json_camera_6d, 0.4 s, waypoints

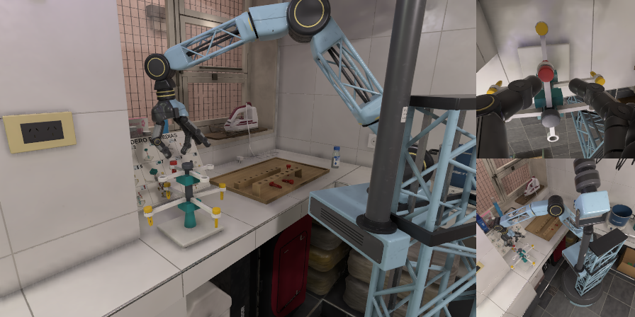R -218 -28 957, 10 95 31, 79 -26 55, 35, tips 0 -30 175, 30 111 168, 0 28 178, -30 111 168. Base. Camera 503, 1 -96 -27
{"arm": {"position": [-0.218, -0.028, 0.957], "rotation": [-0.601, -0.194, 0.775, 0.793, -0.262, 0.550], "gripper": 0.035, "thumb": [0.000, -0.030, 0.175], "index": [0.030, 0.111, 0.168], "middle": [0.000, 0.028, 0.178], "ring": [-0.030, 0.111, 0.168]}, "base": [0.000, 0.000, 0.000]}

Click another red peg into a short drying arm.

{"arm": {"position": [-0.104, -0.056, 1.065], "rotation": [-0.645, -0.182, 0.742, 0.759, -0.265, 0.595], "gripper": 0.037, "thumb": [0.000, -0.031, 0.176], "index": [0.030, 0.124, 0.158], "middle": [0.000, 0.029, 0.178], "ring": [-0.030, 0.125, 0.156]}, "base": [0.000, 0.000, 0.000]}
